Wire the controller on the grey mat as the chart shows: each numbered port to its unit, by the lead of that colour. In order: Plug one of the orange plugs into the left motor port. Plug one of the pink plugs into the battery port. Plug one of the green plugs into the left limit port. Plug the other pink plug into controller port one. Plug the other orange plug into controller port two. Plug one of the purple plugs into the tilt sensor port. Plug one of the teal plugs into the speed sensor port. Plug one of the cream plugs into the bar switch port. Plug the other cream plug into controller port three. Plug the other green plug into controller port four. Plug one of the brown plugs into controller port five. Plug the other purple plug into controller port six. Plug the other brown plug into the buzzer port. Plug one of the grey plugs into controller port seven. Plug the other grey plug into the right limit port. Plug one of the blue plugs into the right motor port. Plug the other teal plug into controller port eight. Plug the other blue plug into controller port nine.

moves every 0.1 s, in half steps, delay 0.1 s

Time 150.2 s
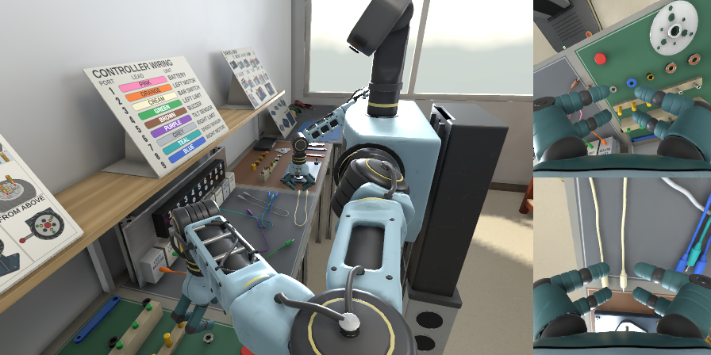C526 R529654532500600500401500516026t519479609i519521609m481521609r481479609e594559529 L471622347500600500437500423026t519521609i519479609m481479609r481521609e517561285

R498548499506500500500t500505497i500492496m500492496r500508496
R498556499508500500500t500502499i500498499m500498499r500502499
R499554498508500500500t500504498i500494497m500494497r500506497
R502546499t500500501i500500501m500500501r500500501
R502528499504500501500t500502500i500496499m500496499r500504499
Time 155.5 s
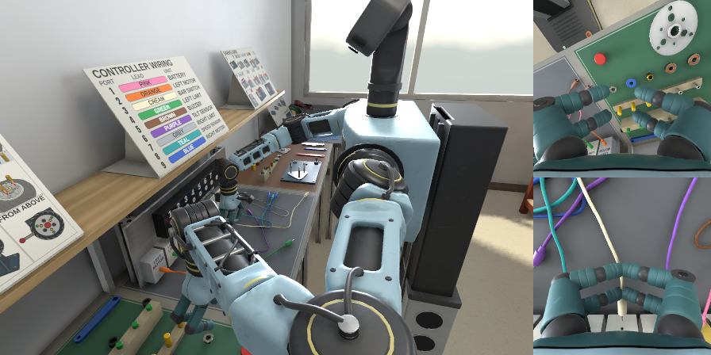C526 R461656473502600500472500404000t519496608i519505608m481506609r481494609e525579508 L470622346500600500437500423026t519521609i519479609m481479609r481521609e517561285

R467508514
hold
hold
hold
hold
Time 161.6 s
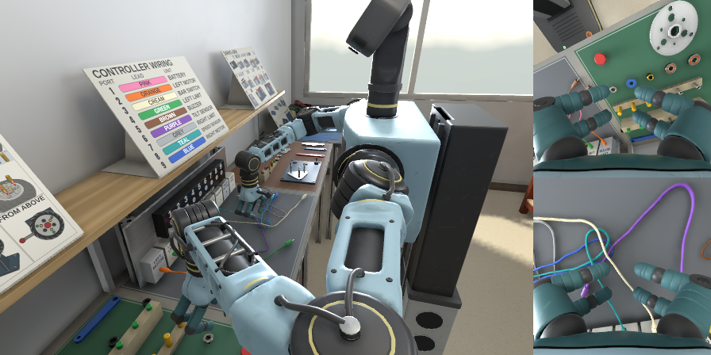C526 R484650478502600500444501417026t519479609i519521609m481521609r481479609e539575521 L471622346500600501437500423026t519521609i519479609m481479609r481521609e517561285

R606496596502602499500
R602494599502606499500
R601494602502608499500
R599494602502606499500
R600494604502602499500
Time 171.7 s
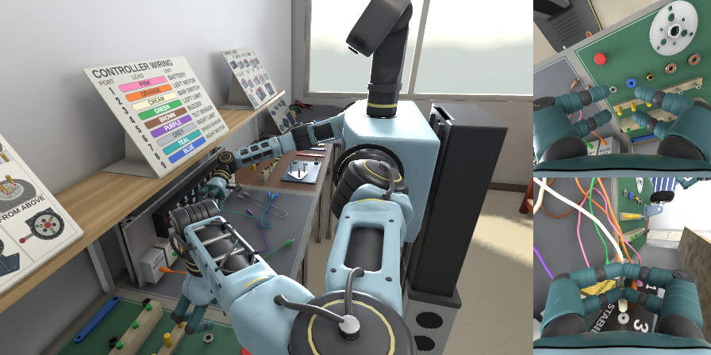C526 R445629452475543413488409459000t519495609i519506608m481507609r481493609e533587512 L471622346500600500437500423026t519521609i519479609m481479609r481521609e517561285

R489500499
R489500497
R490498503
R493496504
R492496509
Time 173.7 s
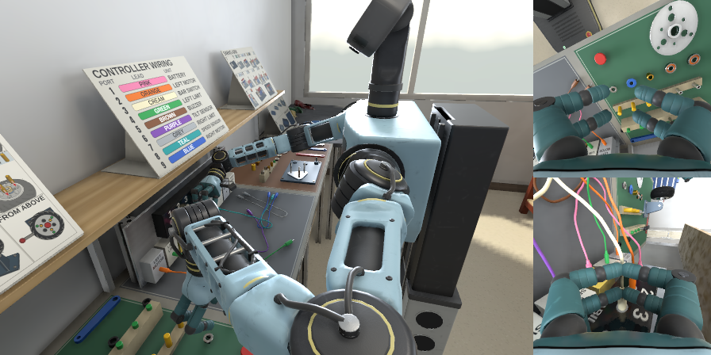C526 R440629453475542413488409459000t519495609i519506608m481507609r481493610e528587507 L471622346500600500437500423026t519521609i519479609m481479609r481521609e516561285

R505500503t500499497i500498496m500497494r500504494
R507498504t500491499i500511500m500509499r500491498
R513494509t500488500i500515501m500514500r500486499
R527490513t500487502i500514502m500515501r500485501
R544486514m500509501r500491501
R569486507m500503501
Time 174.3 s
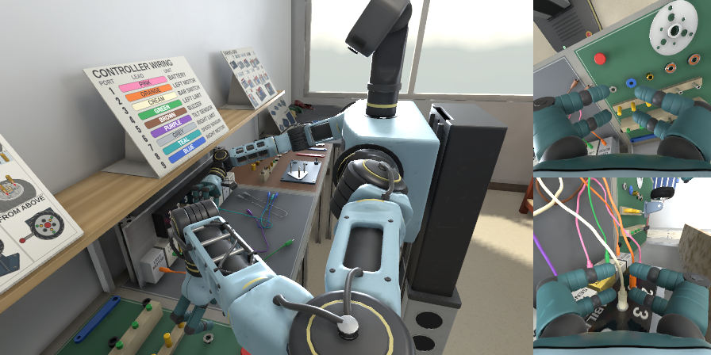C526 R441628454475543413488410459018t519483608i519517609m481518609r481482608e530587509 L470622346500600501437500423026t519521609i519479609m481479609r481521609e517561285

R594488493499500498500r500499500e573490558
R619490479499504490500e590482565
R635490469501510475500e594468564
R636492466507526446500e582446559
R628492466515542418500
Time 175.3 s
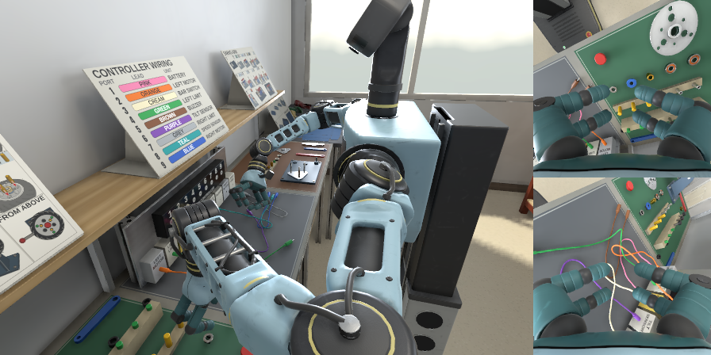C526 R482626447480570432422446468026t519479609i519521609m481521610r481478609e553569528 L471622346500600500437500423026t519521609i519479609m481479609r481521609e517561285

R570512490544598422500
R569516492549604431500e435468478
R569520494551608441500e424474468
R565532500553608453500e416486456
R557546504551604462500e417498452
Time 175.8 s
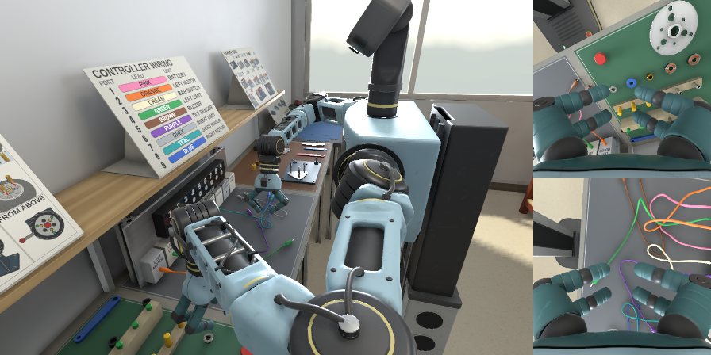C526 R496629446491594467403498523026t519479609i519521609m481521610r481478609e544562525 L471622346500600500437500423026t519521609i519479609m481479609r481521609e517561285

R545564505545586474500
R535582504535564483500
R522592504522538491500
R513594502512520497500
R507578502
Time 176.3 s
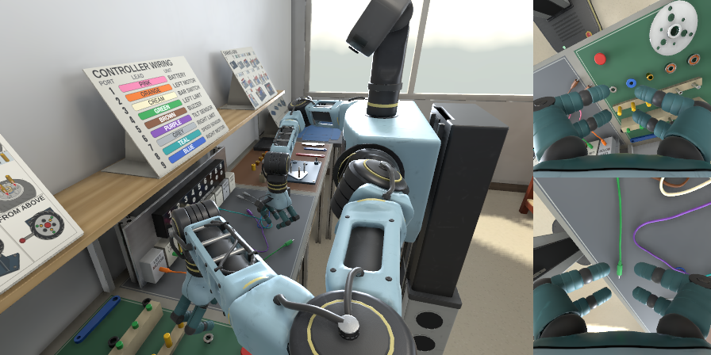C526 R505643447500600498431501572026t519479609i519521609m481521610r481478609e530566517 L470622346500600500437500423026t519521609i519479609m481479609r481521609e517561285

R504560501
R502534501e496514493
Re494500495
R502504501
hold
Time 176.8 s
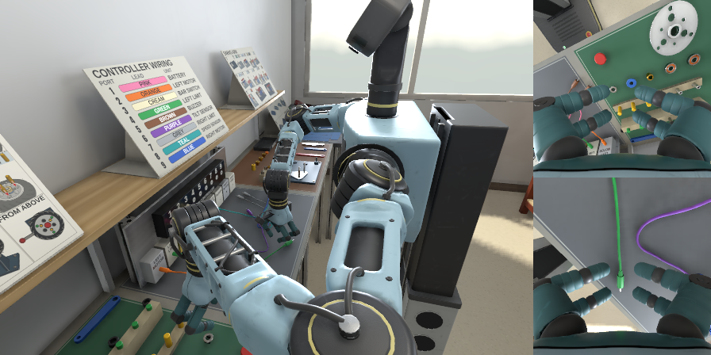C526 R505654447500600500433500574026t519479609i519521609m481521610r481478609e528571514 L471622346500600500437500423026t519521609i519479609m481479609r481521609e517561285

hold
hold
hold
R504514501502502499500t500505500i500495500m500495499r500505500
R506530500503506497500
R506548500505508494500
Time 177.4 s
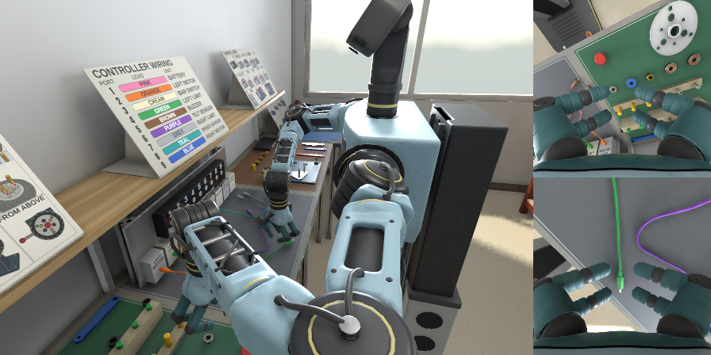C526 R505655447500600501433500575021t519482609i519519609m481519609r481480609e528571514 L471622346500600501437500423026t519521609i519479609m481479609r481521609e517561285

R506556500505508494500t500502498i500497498m500496498r500503498
R506554500505504494500t500501500i500499500m500499500r500501500
R507544502t500500501
R505528503503500497500t500499501
hold
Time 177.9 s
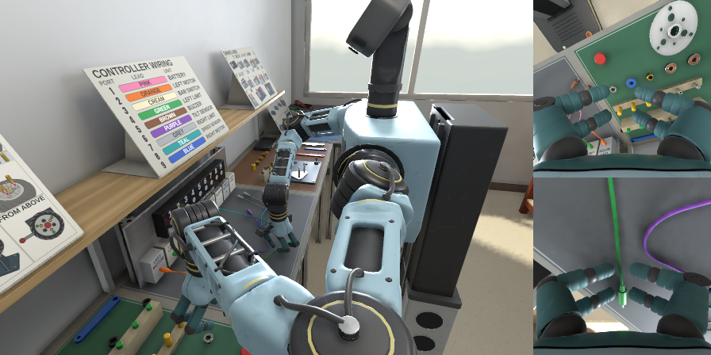C526 R506665447504600504436500577015t519484609i519516609m481516609r481484608e526577510 L470622346500600500437500423026t519521609i519479609m481479609r481521609e517561285

R502504501500500500500
hold
hold
hold
Rt500505500i500495500m500495500r500505500
hold
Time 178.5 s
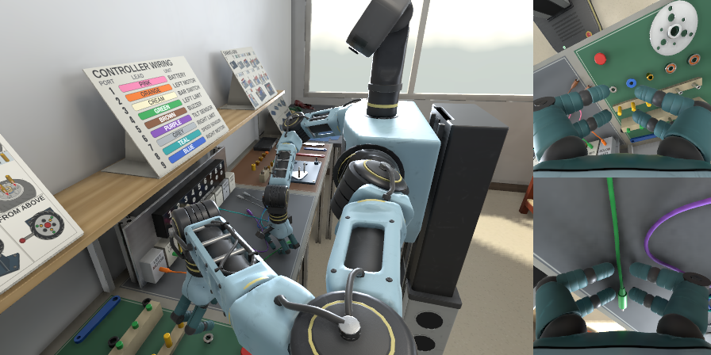C526 R506667447505600504436500577016t519484609i519516609m481516609r481484609e526578510 L471622346500600501437500423026t519521609i519479609m481479609r481521609e517561285

Rt500505500i500495500
Rt500505500i500495500m500495500r500505500
Rt500505500i500495500m500495500r500505500
Rt500505500i500495500m500495500
Rt500505500i500495500m500501500r500499500
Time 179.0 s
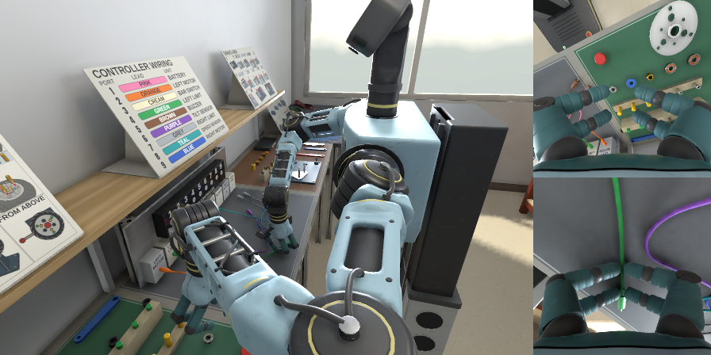C526 R506667447505600504436500577001t519491609i519509609m481510609r481490609e526578510 L470622346500600501437500423026t519521609i519479609m481479609r481521609e517561285

Rt500505500i500495500
Rt500502498i500497498m500496498r500503498
Rt500503497i500495496m500494497r500506497
Rm500494497
Rt500504497i500494496m500495497r500506497
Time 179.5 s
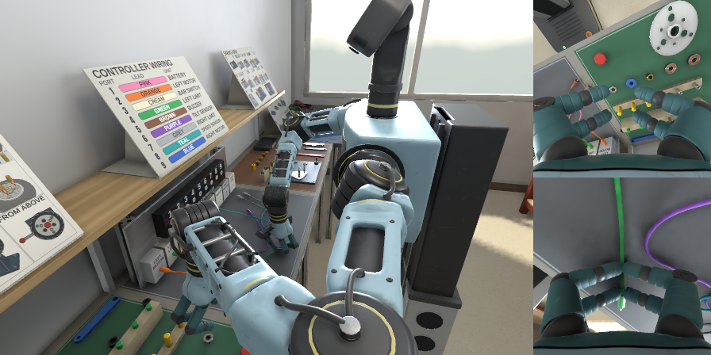C526 R506666447505600504436500577000t519493610i519508610m481508609r481490609e526578510 L471622346500600501437500423026t519521609i519479609m481479609r481521609e517561285

Ri500495496m500496498r500504498
hold
hold
R502486499
R502468499
R500440500
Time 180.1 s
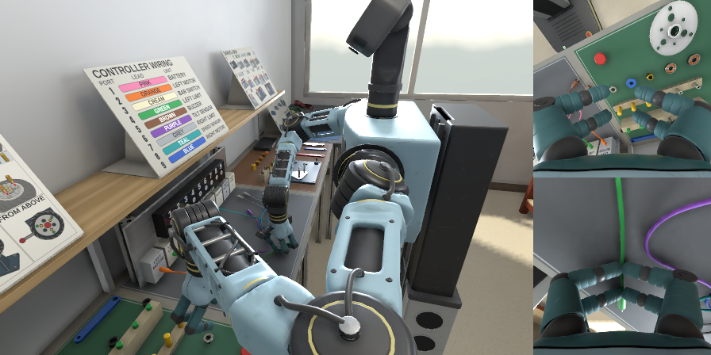C526 R506666447505600504436500577000t519493610i519507610m481507609r481492609e526578510 L470622346500600501437500423026t519521609i519479609m481479609r481521609e517561285

R500416500500494500500e501454516
R494406502496472501500t500504497i500494496r500505497e504444520
R487406500488448503500m500495497e508438521
R477418500478426509500t500504497i500493495m500494496r500506496e529450535
R465430502467414514500t500505496e547460545
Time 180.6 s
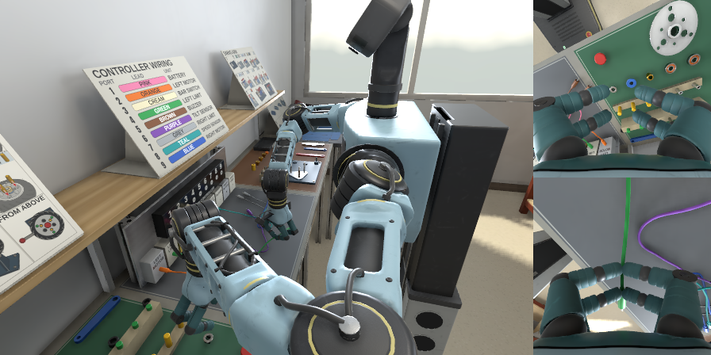C526 R505651447503600502428501569000t519494609i519507609m481507609r481492609e527569513 L470622346500600501437500423026t519521609i519479609m481479609r481521609e517561285

R456446507459408523500i500492494m500493495r500507495e563474550
R451456510456408528500
R448464513454410536500t500506496i500491494m500492494r500508494
R446470516454412543500t500506495i500491493m500491493
R447474518456416548500i500490492r500509493
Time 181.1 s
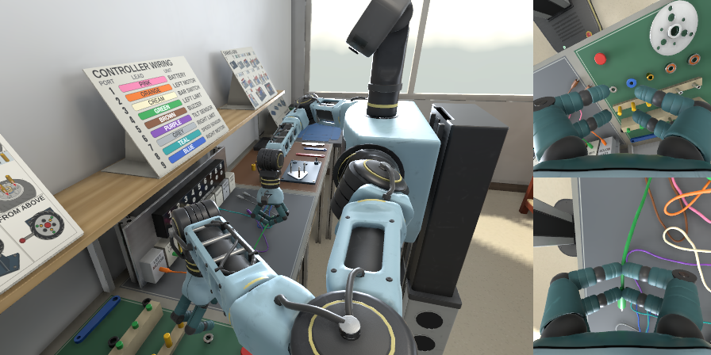C526 R497640447495597476401499515000t519494609i519507609m481507609r481492609e538564522 L471622346500600501437500423026t519521609i519479609m481479609r481521609e517561285

R447476520456420555500t500507495m500490493r500510493
R446476522458424562500i500489492m500489492r500510492
R445478525460426568500t500507494i500489491m500489491r500511491
R443480525461430574500t500508494m500488491
R439482526463436578500t500508493i500488490m500488490r500512490
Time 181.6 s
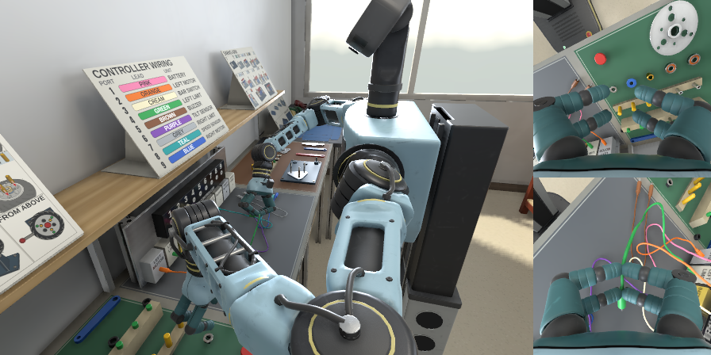C526 R485634450485580442415460466000t519494609i519506609m481507609r481492609e551567528 L471622346500600501437500423026t519521609i519479609m481479609r481521609e517561285

R431484527464442582500i500488490r500513490
R421486530465448585500t500509493i500487489m500487489r500513489
R407488532471456579500r500514489
R395490533477466569500t500509492i500486488m500486488r500514488e444558458
R391492532485480548500m500486487r500515487
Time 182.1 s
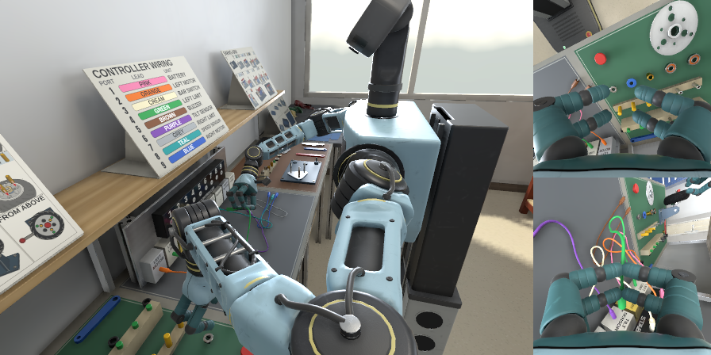C526 R470631455478553418466417456000t519495609i519506609m481507609r481492609e552579525 L471622346500600501437500423026t519521609i519479609m481479609r481521609e517561285

R398494528t500510492i500485487m500485487
R418496520
R441496513
R467498508
hold
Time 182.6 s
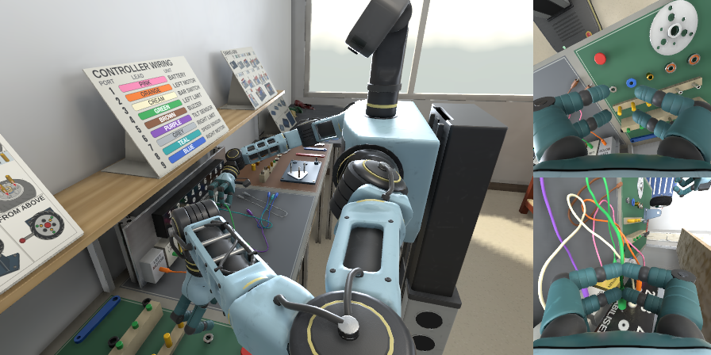C526 R451630461475542412488409460000t519495609i519506608m481507609r481492609e538585517 L470622346500600500437500423026t519521609i519479609m481479609r481521609e517561285

Rt500509493i500487489m500487488r500514488
Rt500506495i500491493m500491492r500510492
Rt500505497i500493495m500493495r500507495
hold
hold
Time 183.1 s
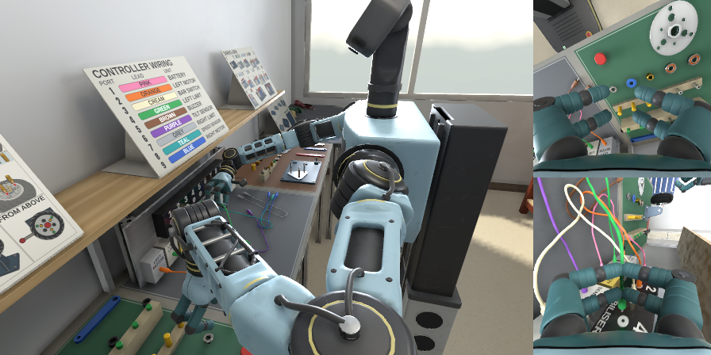C526 R449629461475542413488409460000t519494609i519506609m481507609r481492609e536585515 L471622346500600500437500423026t519521609i519479609m481479609r481521609e517561285

R501498502
R500496506
R498494509
R499492511
R497490511
R497492509
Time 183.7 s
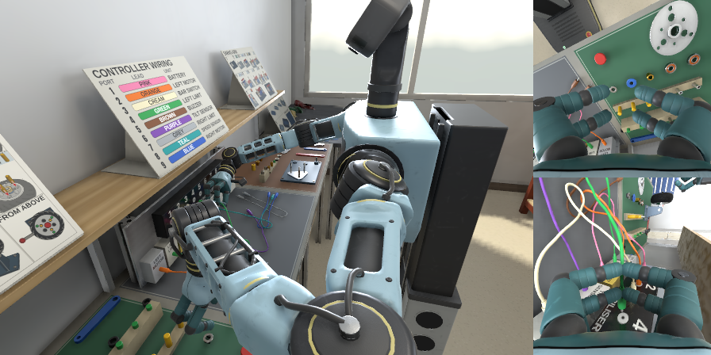C526 R449629463475542413488409460000t519494609i519506609m481507609r481492609e536585515 L471622346500600500437500423026t519521609i519479609m481479609r481521609e517561285

R493496506
R490500501
R489502497
R489502499
R492500502r500508494
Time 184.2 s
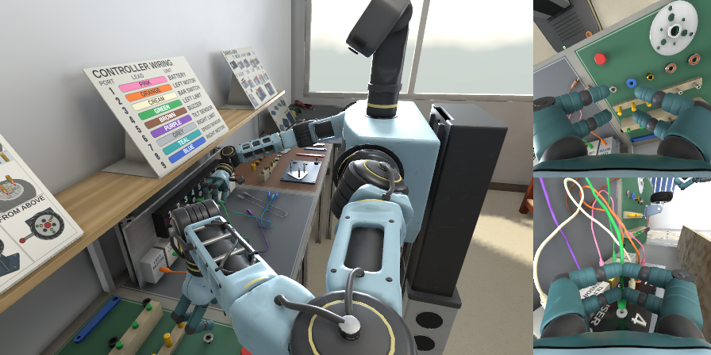C526 R447628464475542413488409460000t519494609i519506609m481507609r481492609e534585514 L471622346500600500437500423026t519521609i519479609m481479609r481521609e517561285

R493500504
R490500503
R487500504t500506495i500491493m500491493r500509493
R485500505t500507495i500489492m500489492r500511492
R485500505t500508493i500488490m500488490r500512490
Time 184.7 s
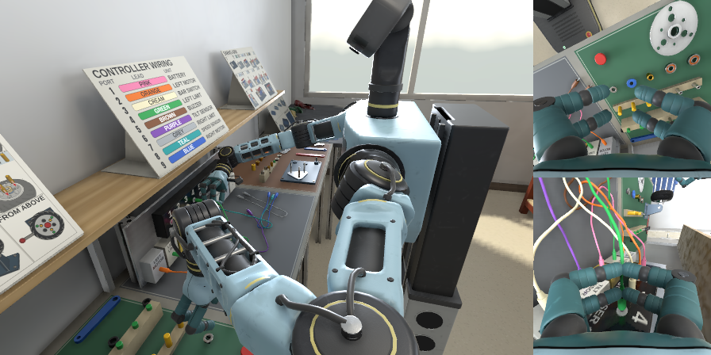C526 R445629464475542413488409460000t519494609i519506609m481507609r481492609e532585512 L471622346500600500437500423026t519521609i519479609m481479609r481521609e517561285

R481500506t500509493i500487489m500487489r500513489
R479500506t500510492i500486487m500485487r500515487
R476500509t500510491i500485486m500485486
R498502501
hold
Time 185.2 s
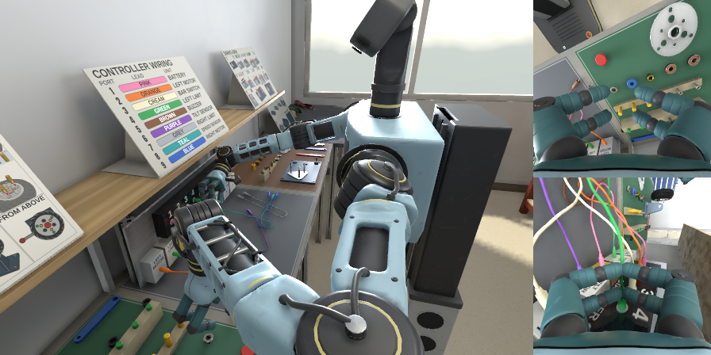C526 R443629464475542413488409460000t519495609i519506609m481507609r481492609e530585510 L471622346499600501437500423026t519521609i519479609m481479609r481521609e516561285

Ri500485487
hold
hold
hold
R506498498t500509492i500486487m500485487
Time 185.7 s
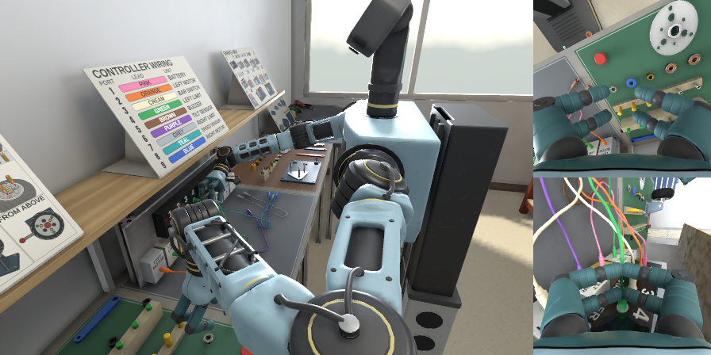C526 R443629464474542413488409459000t519495609i519506609m481507609r481492609e531585511 L471622346500600500437500423026t519521609i519479609m481479609r481521609e517561285

R508498498t500502496i500494493m500493493r500507493
R513498500t500491499i500507498m500506498r500494498
R518494503t500485500i500515500m500513500r500487500
R532490509t500486501i500516501m500515501r500485501
R548484515m500511502r500490502
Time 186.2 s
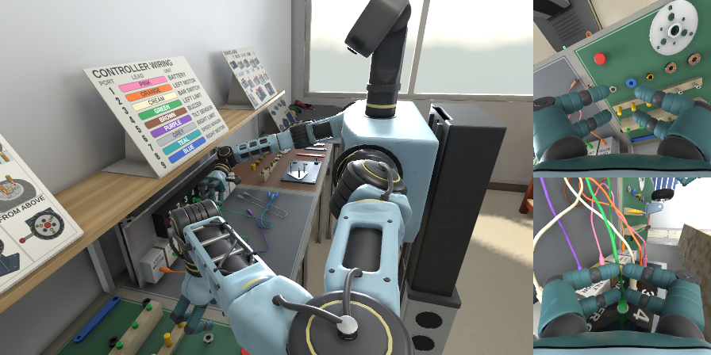C526 R444629464475542413488409459008t519487608i519511607m481511607r481488607e533585512 L470622346500600500437500423026t519521609i519479609m481479609r481521609e517561285

R574486505i500505501m500505501
R599488489501498502500m500501500e585486556
R618494469504494507500e598480557
R627498450513488517500
R615504424530476531500i500499500
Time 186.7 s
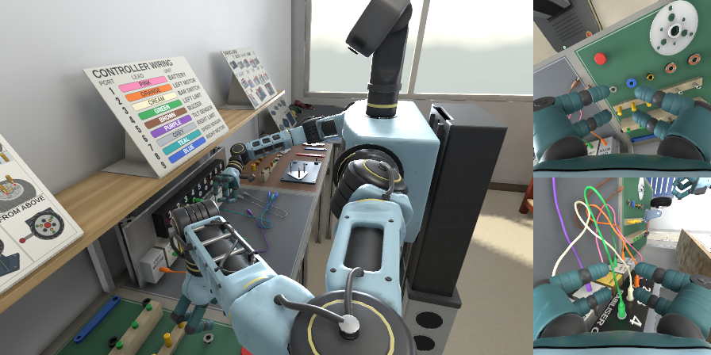C526 R458626464474543413489410458027t519478609i519522609m481521609r481479609e546583522 L470622347500600501437500423026t519521609i519479609m481479609r481521609e517561285

R591510400548464544500
R564516379565448556500
R544516366575434563500
R531514364581422564500t500501500e393474463
R524510368585414561500e365468440
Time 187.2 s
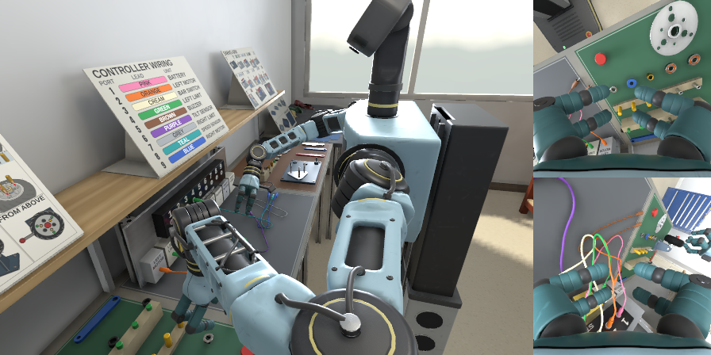C526 R476630445480563425527430434026t519478609i519521609m481521609r481479609e551579525 L471622347500600500437500423026t519521609i519479609m481479609r481521609e517561285

R519506373584406552500e347460412
R517504374582400545500e339456379
R515500368579394535500
R514500364576392525500
R515504368569398513500
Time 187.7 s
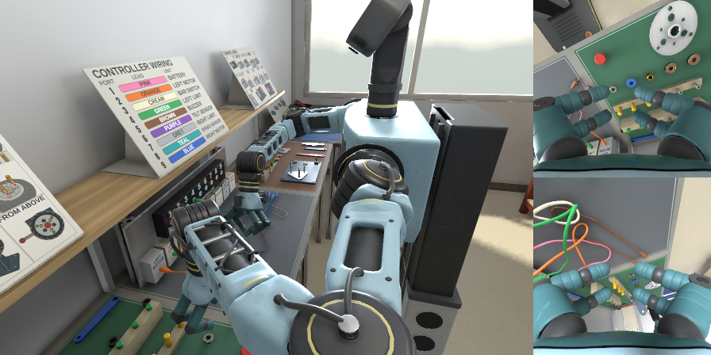C526 R480632419490591460585487450025t519479609i519521609m481521609r481478609e522572507 L470622346500600500437500423026t519521609i519479609m481479609r481521609e517561285

R514516379558408506500
R513540402546426499500
R511566430533444499500
R507588460518466499500
R505598482
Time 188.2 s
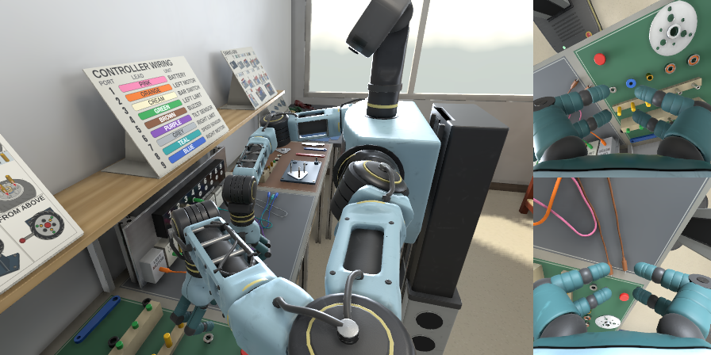C526 R482638397500600497600500507025t519479609i519521609m481521609r481478609e505568471 L470622346500600500437500423026t519521609i519479609m481479609r481521609e517561285

R503586495e506538471
R504566501
R504540501
hold
hold
